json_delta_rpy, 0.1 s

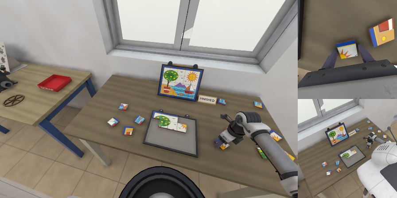R 616 -305 19, 0 0 -100, 65 -76 0, 66. Base. Camera 248 21 635, 68 18 -71, 26 -97 0

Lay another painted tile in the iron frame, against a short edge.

{"arm": {"grip": 0.42}}
